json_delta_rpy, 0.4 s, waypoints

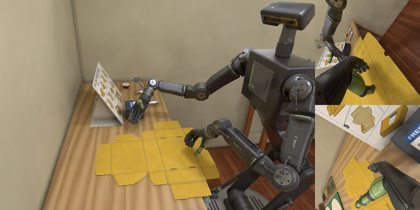R 651 -208 916, 20 96 -18, 57 -26 -78, 96, tips 15 -12 123, 21 105 124, 4 106 125, -13 107 122, -28 104 102. L 384 27 840, 42 6 -91, -9 100 3, 52, tips 15 -14 124, 21 -80 125, 4 -80 126, -12 -81 122, -27 -83 109. Base. Camera 714 904 1565, -14 -87 -47, -99 15 2

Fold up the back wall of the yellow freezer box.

{"right": {"position": {"x": 36.6, "y": 10.7, "z": -22.3}, "rotation": {"roll": 4.7, "pitch": 1.9, "yaw": -4.3}, "thumb": {"thumb_x": -0.1, "thumb_y": 0.3, "thumb_z": 0.1}, "index": {"index_x": 0.2, "index_y": 0.3, "index_z": 0.3}, "middle": {"middle_x": 0.1, "middle_y": 0.1, "middle_z": -0.1}, "ring": {"ring_x": 0.0, "ring_y": -0.1, "ring_z": 0.0}, "little": {"little_x": 0.0, "little_y": -0.1, "little_z": 0.0}}, "left": {"position": {"x": 0.5, "y": 0.2, "z": -0.2}, "thumb": {"thumb_x": 0.1, "thumb_y": 0.1, "thumb_z": 0.3}, "index": {"index_x": 0.1, "index_y": -0.4, "index_z": 0.0}, "middle": {"middle_x": 0.0, "middle_y": 0.5, "middle_z": -0.5}, "ring": {"ring_x": 0.0, "ring_y": -0.4, "ring_z": 0.0}}}
